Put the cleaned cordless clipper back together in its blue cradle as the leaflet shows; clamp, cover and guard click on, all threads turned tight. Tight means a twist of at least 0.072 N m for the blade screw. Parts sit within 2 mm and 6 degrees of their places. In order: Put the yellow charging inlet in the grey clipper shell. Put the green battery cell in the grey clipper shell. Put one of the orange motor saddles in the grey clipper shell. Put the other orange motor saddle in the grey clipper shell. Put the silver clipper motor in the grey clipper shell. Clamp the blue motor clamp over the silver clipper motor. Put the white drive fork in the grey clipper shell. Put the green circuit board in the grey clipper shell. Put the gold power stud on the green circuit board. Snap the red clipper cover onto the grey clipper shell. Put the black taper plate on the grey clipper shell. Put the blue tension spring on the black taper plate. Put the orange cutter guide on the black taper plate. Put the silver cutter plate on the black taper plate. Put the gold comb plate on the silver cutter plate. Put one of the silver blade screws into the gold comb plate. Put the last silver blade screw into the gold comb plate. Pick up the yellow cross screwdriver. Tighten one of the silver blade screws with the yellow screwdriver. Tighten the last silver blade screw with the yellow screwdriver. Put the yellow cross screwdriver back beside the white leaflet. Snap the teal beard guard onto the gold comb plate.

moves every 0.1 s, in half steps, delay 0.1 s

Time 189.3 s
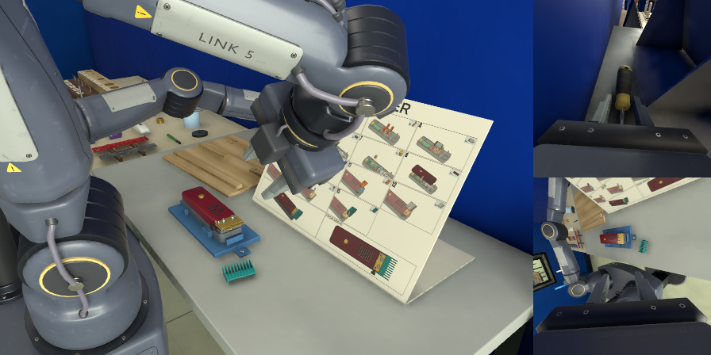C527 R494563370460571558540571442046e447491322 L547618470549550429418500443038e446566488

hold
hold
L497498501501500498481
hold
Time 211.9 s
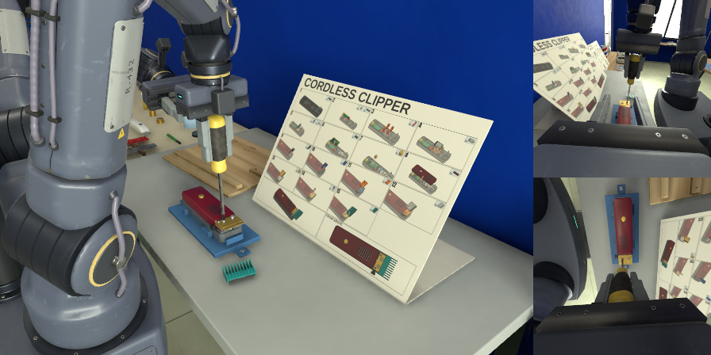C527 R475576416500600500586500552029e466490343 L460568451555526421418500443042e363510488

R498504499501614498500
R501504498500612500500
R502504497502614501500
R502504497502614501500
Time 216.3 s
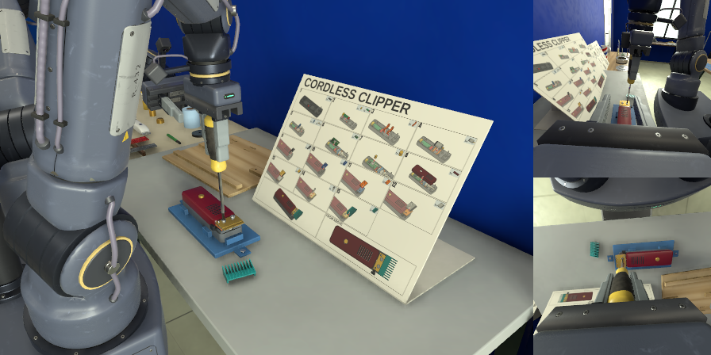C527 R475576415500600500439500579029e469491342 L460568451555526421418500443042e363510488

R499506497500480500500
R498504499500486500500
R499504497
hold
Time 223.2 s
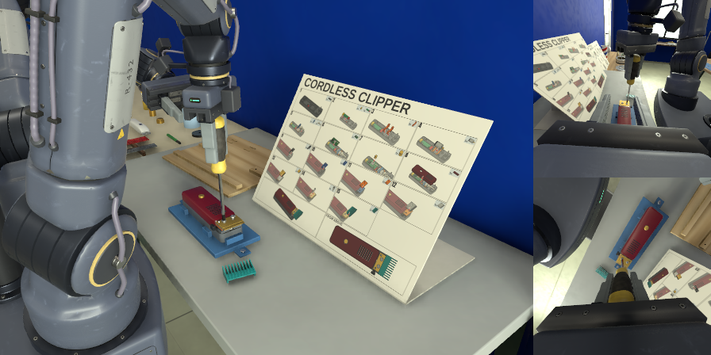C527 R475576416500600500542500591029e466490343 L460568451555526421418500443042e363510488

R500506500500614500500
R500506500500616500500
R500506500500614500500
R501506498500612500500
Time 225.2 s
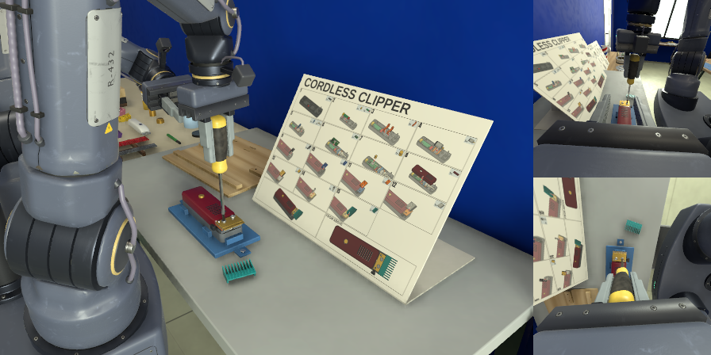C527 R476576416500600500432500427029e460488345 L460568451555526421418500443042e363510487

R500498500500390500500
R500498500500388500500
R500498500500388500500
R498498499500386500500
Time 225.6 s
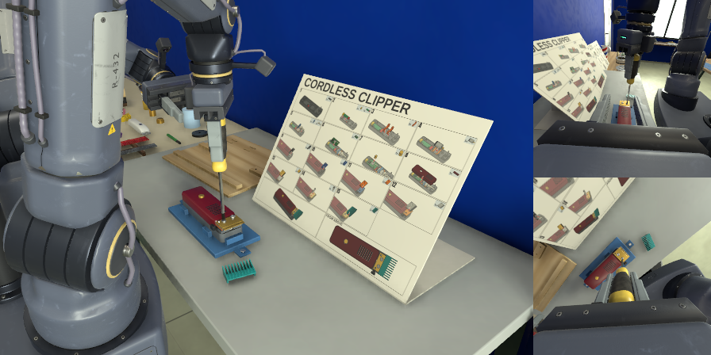C527 R476576416500600500504500400029e461488344 L460568451555526421418500443042e363510487

R498500499500384500500
R498500499500386500500
R497498498500386500500
R497498498500388500500
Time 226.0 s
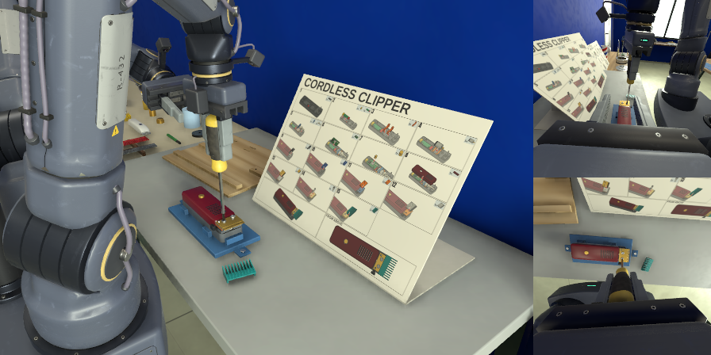C527 R476576416500600500576500435029e463489344 L460568451555526421418500443042e363510487

R498498499500384500500
R498500499500388500500
R497500498500384500500
R497498496500388500500
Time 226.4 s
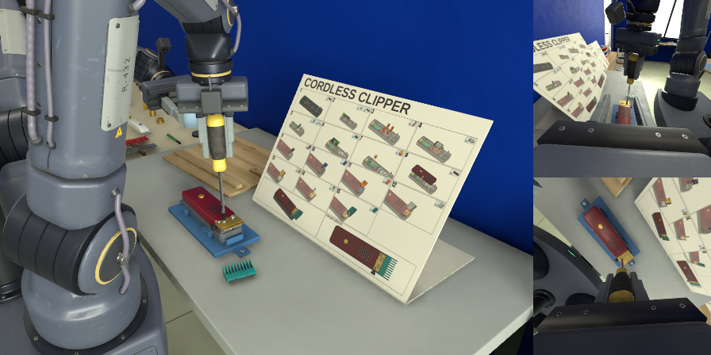C527 R475576417500600500599500512029e465489344 L460568451555526421418500443042e363510487

R497498494501384498500e500500496
R496498495501384498500
R497498496500386500500
R500500496500386500500
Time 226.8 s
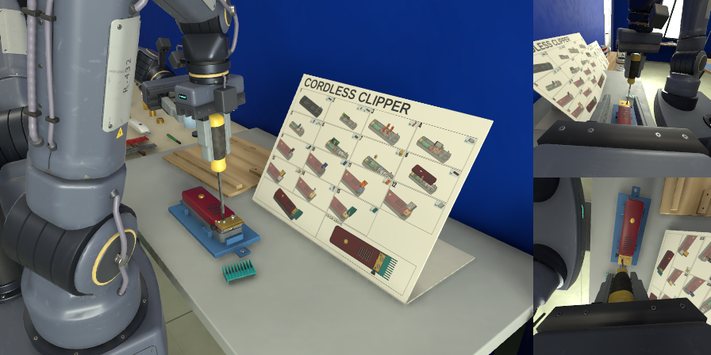C527 R475576416500600500557500582029e465489343 L460568451555526421418500443042e363510487

R500500496500386500500
R498498495500386500500
R498498495500384500500
R499500497500392500500
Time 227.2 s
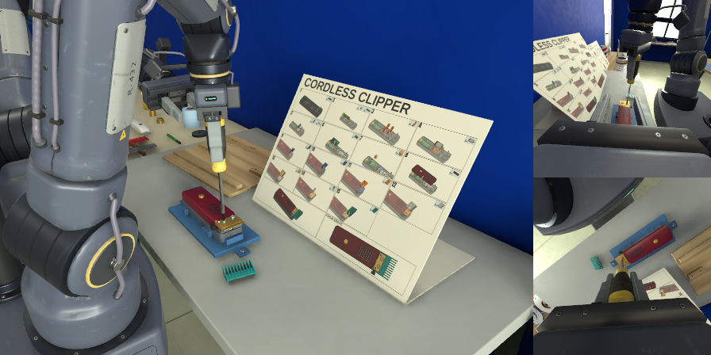C527 R475576416500600500479500598029e467490342 L460568451555526421418500443042e363510488

R501502498500422500500
R501504498500458500500
R499506497500474500500
R497506496501480498500
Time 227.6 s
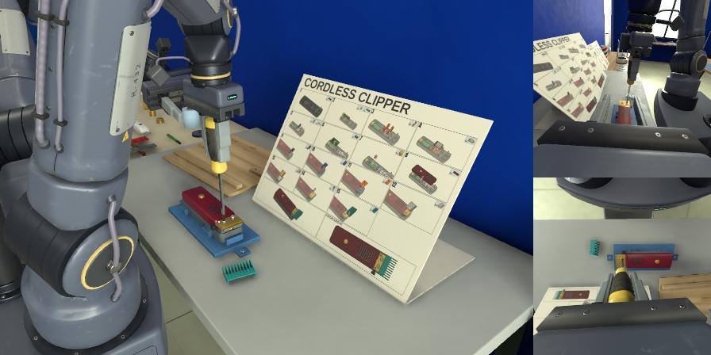C527 R475576416500600500435500576029e469491342 L460568451555526421418500443042e363510488

R497506496501488498500
R500506496502496501500
hold
hold
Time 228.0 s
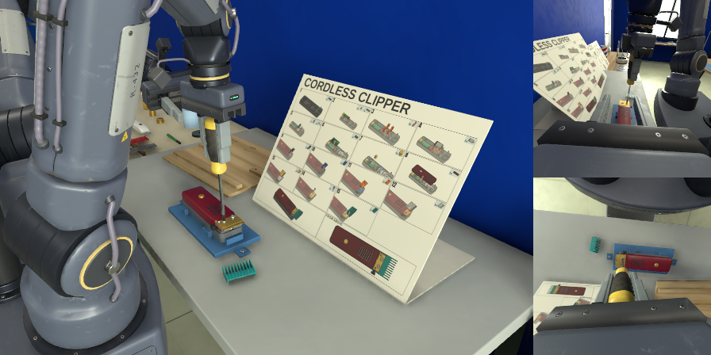C527 R475576415500600500429500571029e469491342 L460568451555526421418500443042e363510488

R498506499500546500500
R497506498500590500500
R497506501500610500500
R497506501500614500500
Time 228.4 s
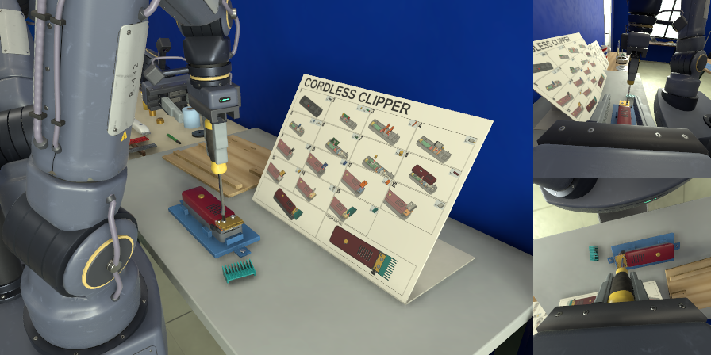C527 R475576416500600500463500593029e468490342 L460568451555526421418500443042e363510488

R497506501500614500500
R499506497502614501500
R501504498502614501500
R500504500500614500500
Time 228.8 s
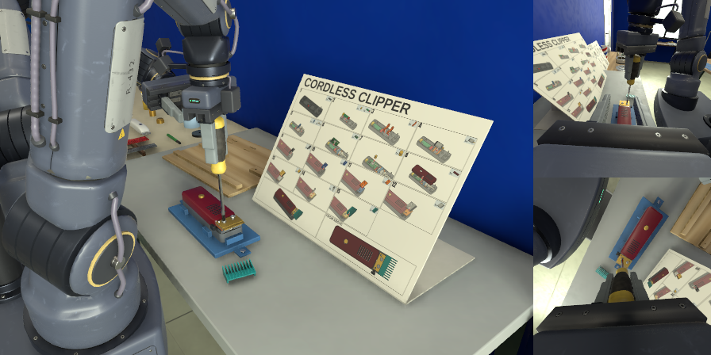C527 R475577416500600501542499591029e467490343 L460568451555526421418500443042e363510488

R498504499500614500500
R500504500500614500500
R502504497502612501500
R502504497502614501500
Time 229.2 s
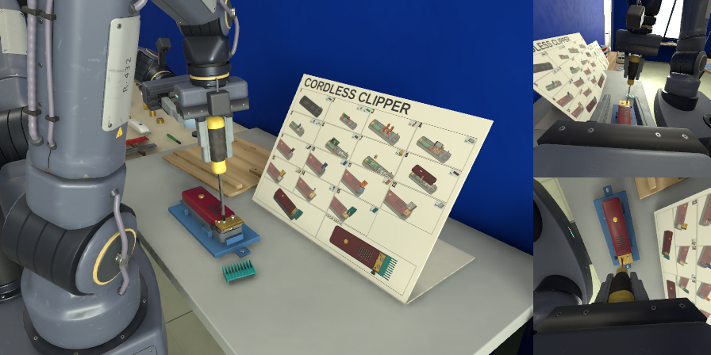C527 R475577416500600500595500532029e465489344 L460568451555526421418500443042e363510488

R501504498500614500500
R499504497500616500500
R499504497500614500500e485496506
R500504496502616501500
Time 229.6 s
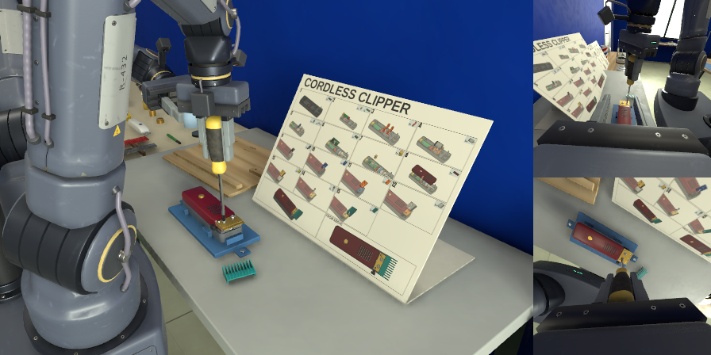C527 R475577416501600500589500454029e464489344 L460568451555526421418500443042e363510488

R500504496502614501500
R500504496502616501500
R499504497500612500500
R501504498499616502500
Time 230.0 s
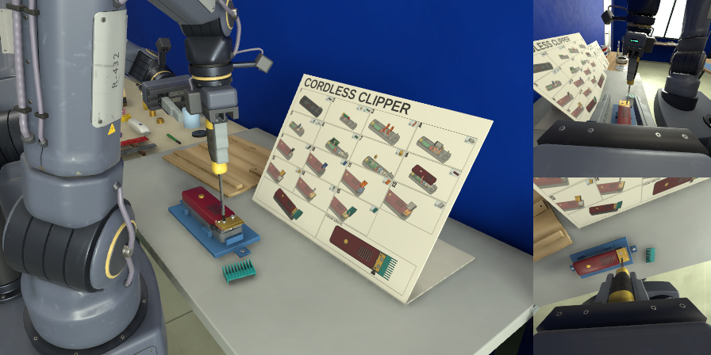C527 R476577416501600500528500404029e461488345 L460568451555526421418500443042e363510488

R498504495502614501500
R499504493502616501500
R498504495502612501500
R497502496500604500500
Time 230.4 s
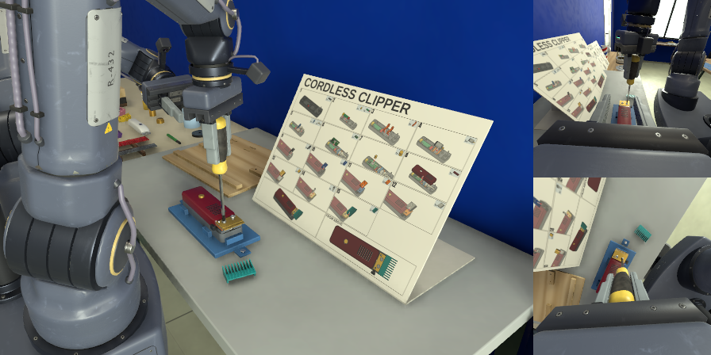C527 R476577416500600500449500414029e460488345 L460568451555526421418500443042e363510488

R497498496500556500500
R499492497500502500500
R500498500500490500500
hold
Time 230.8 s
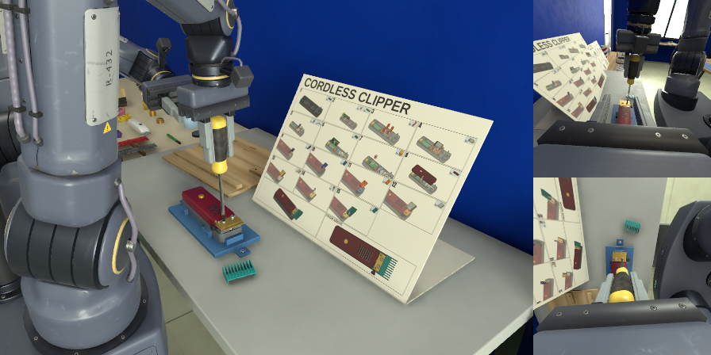C527 R476576416500600500427500432029e459488345 L460568451555526421418500443042e363510487

R499502497
hold
hold
R497500496500516500500
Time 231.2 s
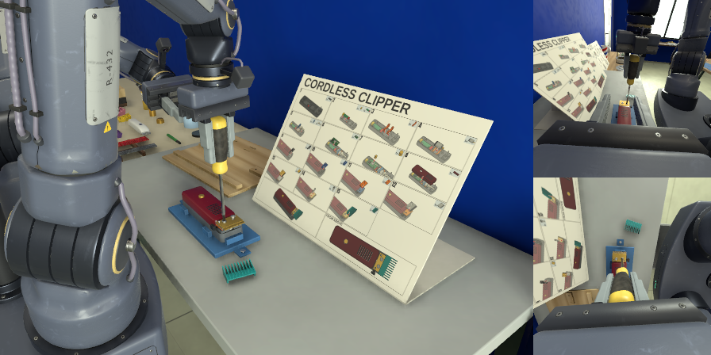C527 R476577416500600500426500432029e459488345 L460568451555526421418500443042e363510487

R497502496500530500500
R496502495500538500500
R496504495500536500500
R497504496500524500500
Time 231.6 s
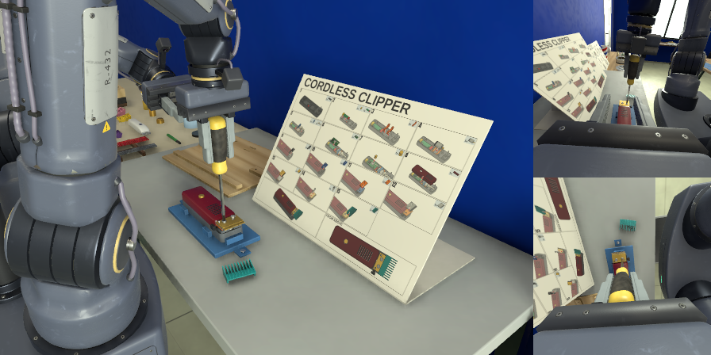C527 R476577415501600500414501449029e459488345 L460568451555526421418500443042e363510487

hold
hold
R499504497499508502500
R499504497499516502500
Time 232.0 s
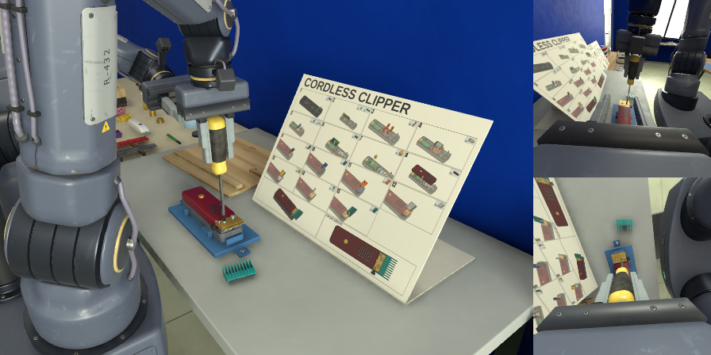C527 R475577415501600500411501455029e459488345 L460568451555526421418500443042e363510488

R497504496500518500500
R497504496500516500500
R499504493502512501500
hold
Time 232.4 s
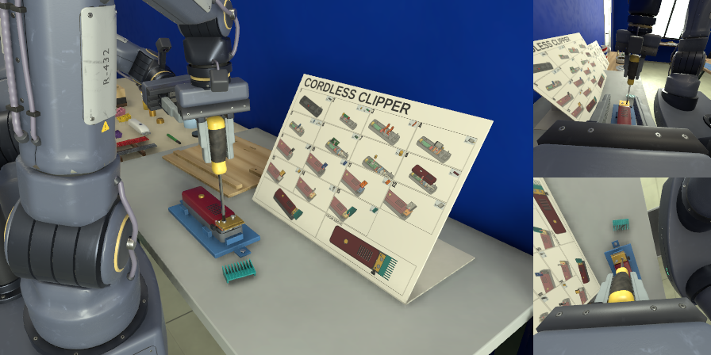C527 R475577415501600500406501466029e458488345 L460568451555526421418500443042e363510488

R499504497499502502500
hold
hold
R497504496500510500500
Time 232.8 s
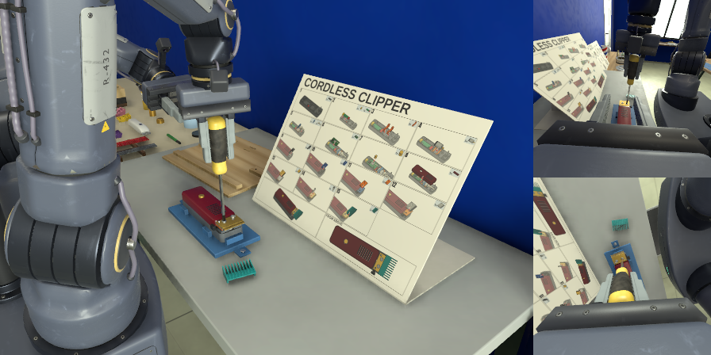C527 R476577415500600500406500467029e458488345 L460568451555526421418500443042e363510488

R497504496500518500500
R497504496500522500500
R499504497499522502500
R499504497499516502500
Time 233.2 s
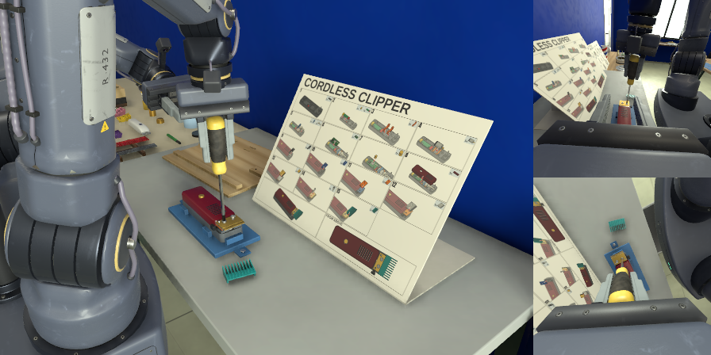C527 R475577415501600501402501478029e458488345 L460568451555526421418500443042e363510488

hold
R497504496500502500500
hold
R497504496500500500500
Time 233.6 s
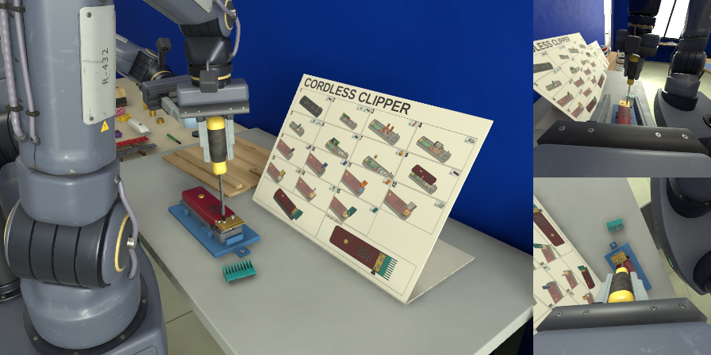C527 R475577415500600500402501482029e458488345 L460568451555526421418500443042e363510488

R497502496500490500500
R498498495500480500500
R500488496499478502500
R503476499499482502500
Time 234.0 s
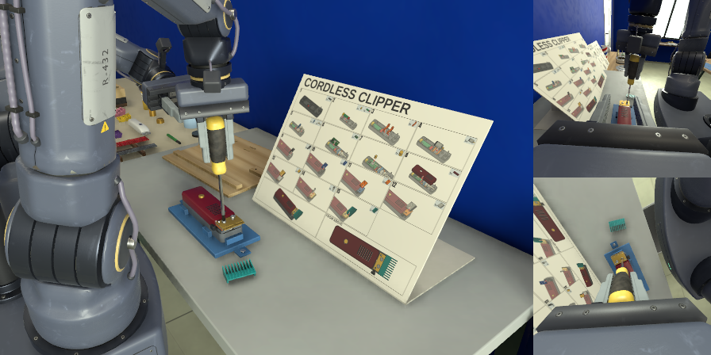C527 R475576415501600501404501473029e458488344 L460568451555526421418500443042e363510488

R516480509500478500500
R527490517500466500500
R522498514500436500500
R507498504501406498500
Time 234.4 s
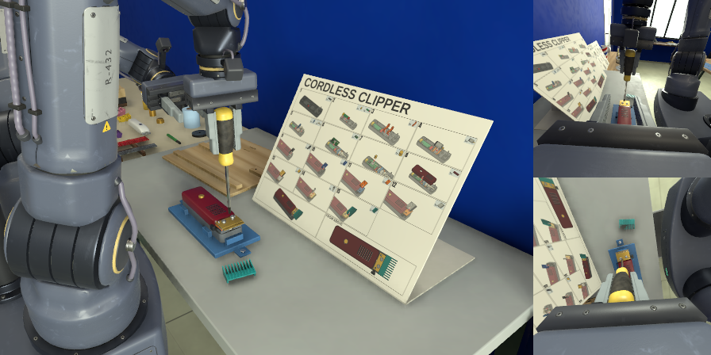C527 R479573418500600500411500454029e459488346 L460568451555526421418500443042e363510487

R498498499501390498500
R497498496501390498500
R500498500500390500500
R500498500500390500500
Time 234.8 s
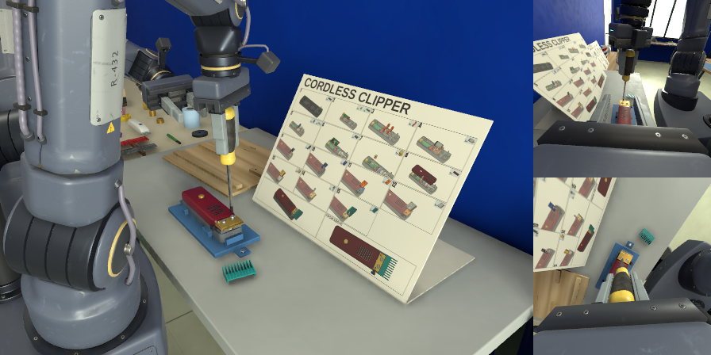C527 R479573418500600501470501405029e461488346 L460568451555526421418500443042e363510487

R500500500500388500500
R500500500500388500500
R497498501498390499500
R494498499499388497500
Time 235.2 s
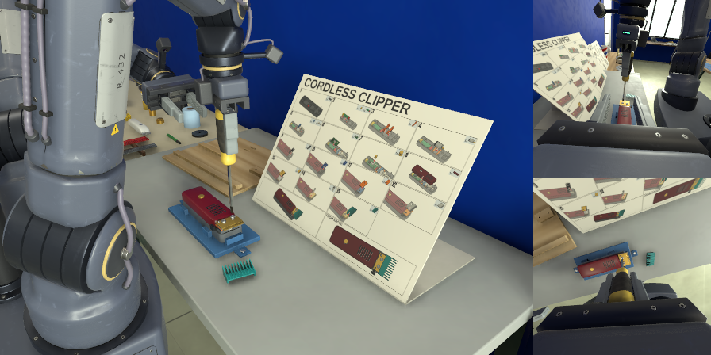C527 R480573419500600500548500412029e463489346 L460568451555526421418500443042e363510487

R498498499500388500500
R499498497500388500500
R499498497500388500500
R497500498500390500500
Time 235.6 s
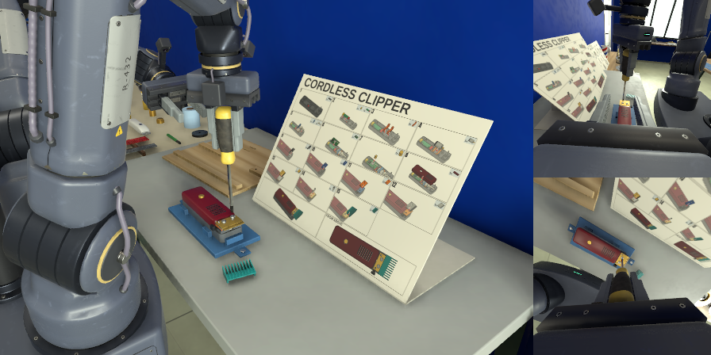C527 R479573419500600500597500475029e465489346 L460568451555526421418500443042e363510487

R497500498500388500500
R496498495501388498500
R497498494501388498500
R499498497500388500500
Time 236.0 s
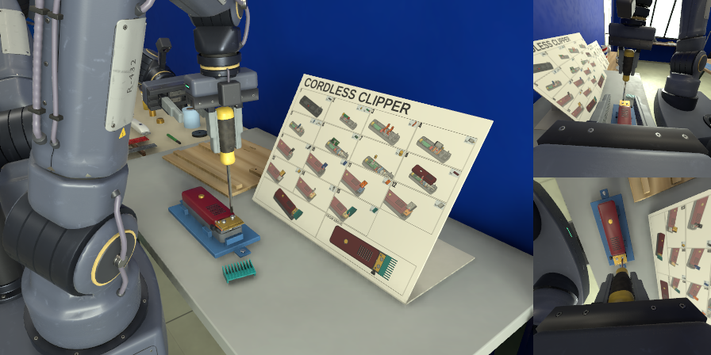C527 R479573419500600501585499552029e467490345 L460568451555526421418500443042e363510487

R499500497500386500500
R499500497500390500500
R498498495501388498500
R498498495501388498500
